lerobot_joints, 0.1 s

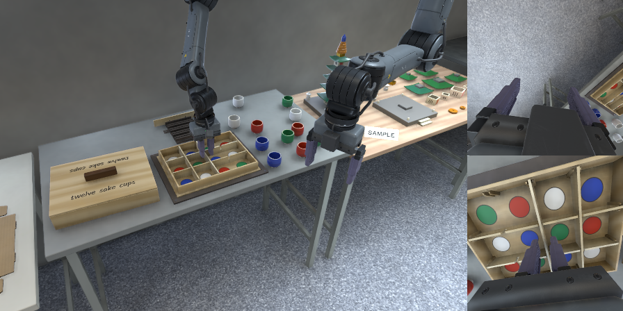R joints 24 34 -70 64 -41 -33 -148, 346 -261 57, 1 0 -100, 89 -45 1, 22. L joints -3 1 -8 101 7 -98 1, 415 207 268, 0 0 -100, 0 -100 0, 94. Torso joints 753. Base. Camera 1028 411 770, -62 -50 -61, -62 78 0
{"right_j1.pos": 23.8, "right_j2.pos": 33.6, "right_j3.pos": -69.8, "right_j4.pos": 64.4, "right_j5.pos": -40.9, "right_j6.pos": -33.2, "right_j7.pos": -148.0, "right_grip.pos": 24, "left_j1.pos": -2.6, "left_j2.pos": 1.3, "left_j3.pos": -8.2, "left_j4.pos": 101.0, "left_j5.pos": 6.8, "left_j6.pos": -98.3, "left_j7.pos": 1.5, "left_grip.pos": 100, "t1.pos": 753.1, "forward.pos": 0.0, "left.pos": 0.0, "turn_left.pos": 0.0}

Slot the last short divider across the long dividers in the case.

{"right_j1.pos": 20.9, "right_j2.pos": 38.8, "right_j3.pos": -66.1, "right_j4.pos": 70.9, "right_j5.pos": -42.5, "right_j6.pos": -34.4, "right_j7.pos": -139.8, "right_grip.pos": 24, "left_j1.pos": -2.6, "left_j2.pos": 1.4, "left_j3.pos": -8.2, "left_j4.pos": 101.0, "left_j5.pos": 6.8, "left_j6.pos": -98.3, "left_j7.pos": 1.5, "left_grip.pos": 100, "t1.pos": 753.0, "forward.pos": 0.0, "left.pos": -0.1, "turn_left.pos": 0.0}
